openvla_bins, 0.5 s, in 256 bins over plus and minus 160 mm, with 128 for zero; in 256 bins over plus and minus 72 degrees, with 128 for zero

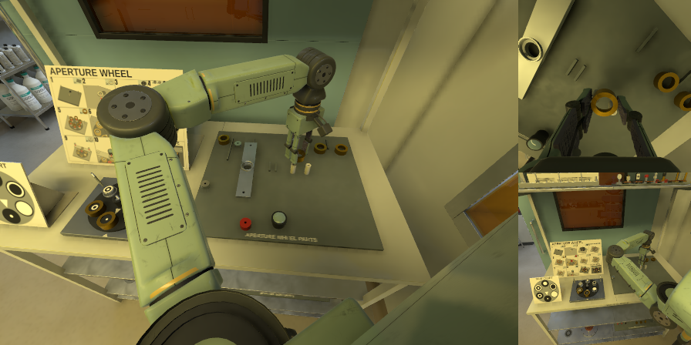R 119 -62 638, 0 67 74, 84 -41 37, 41. Base. Camera 1309, 0 -67 -74

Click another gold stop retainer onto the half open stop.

37 136 113 128 129 128 66 128 128 128
